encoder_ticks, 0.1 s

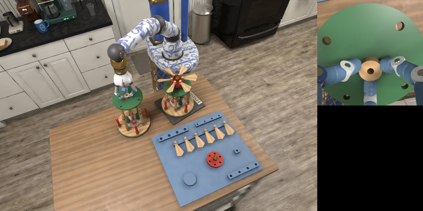R joints 36 45 -25 45 18 89 76, 476 -431 269, 6 -5 -100, -63 -77 0, 23, tips 0 -21 146, 19 11 146, -14 8 146. Torso joints 571. Base. Camera 1188 -456 1033, -59 15 -79, 35 93 -8
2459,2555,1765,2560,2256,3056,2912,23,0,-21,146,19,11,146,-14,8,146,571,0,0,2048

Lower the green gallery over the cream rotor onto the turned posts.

2468,2565,1763,2571,2262,3032,2919,8,0,-12,142,5,4,139,0,4,139,571,0,0,2048
